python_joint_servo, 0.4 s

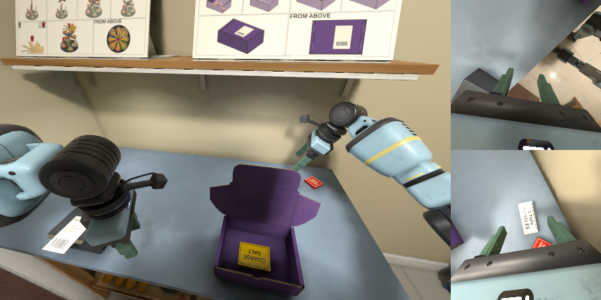R joints 107 34 -51 62 79 -91 -42, 687 -277 112, 18 36 -91, 89 -45 0, 85. L joints 137 51 -97 129 99 -89 7, 403 205 115, 0 2 -100, -94 -33 0, 50. Torso joints 308. Base. Camera 233 0 466, 83 0 -56, 0 -100 0
right.servo_j([1.865, 0.602, -0.884, 1.089, 1.385, -1.590, -0.729])
right.gripper.move(0.085)
left.servo_j([2.390, 0.895, -1.690, 2.253, 1.725, -1.552, 0.116])
left.gripper.move(0.050)
torso.move(0.308)
base.move(0.000, 0.000, 0.000)

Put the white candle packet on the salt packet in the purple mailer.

right.servo_j([1.799, 0.577, -0.891, 1.071, 1.355, -1.519, -0.749])
left.servo_j([2.390, 0.895, -1.690, 2.252, 1.724, -1.552, 0.115])
